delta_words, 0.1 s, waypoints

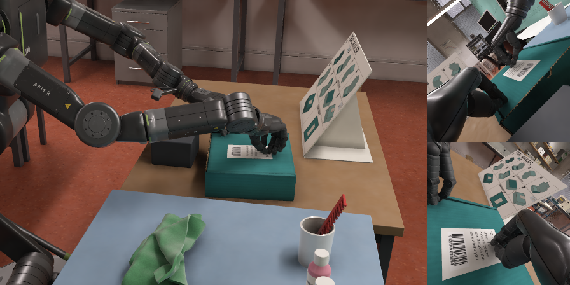R 145 615 1270, 15 95 26, 60 -30 75, 0, tips 10 40 120, 21 48 125, 3 49 124, -12 51 122, -28 53 109. L 43 620 1384, 45 86 -25, -75 51 42, 0, tips 14 -49 122, 23 -48 125, 6 -51 125, -10 -42 58, -22 -41 52. Base. Camera 1468, 1 43 90, 100 -3 0

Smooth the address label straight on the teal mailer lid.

R down 5 away 15 ccw 1 tipleft 1t500502500i500500500m500502501r500500500l500500500 L left 1 down 7 near 1 tipleft 1t502491496i498506497m499508496r500500500l500500500 B500500500
